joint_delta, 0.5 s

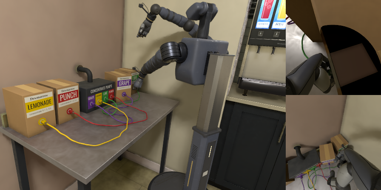R joints 126 -9 -83 70 97 -85 118, 454 228 543, -8 54 -84, 89 -34 -30, 16, tips 16 25 106, 17 68 108, 6 43 74, -10 40 66, -22 39 60. L joints 63 -8 -59 25 27 -76 170, 716 71 56, 61 -21 -76, 43 -72 54, 0, tips 16 -38 107, 20 -48 106, 7 -46 61, -10 -43 55, -22 -42 51. Torso joints 869. Base. Camera -729 903 523, 80 -52 -30, -52 -85 8

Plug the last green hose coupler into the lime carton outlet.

R498497499494500501496499t500500500i500500500m500500500r500500500l501500500 L513484504452504523484500t505474482i504518485m500501502r500500500l500500500 B500500500
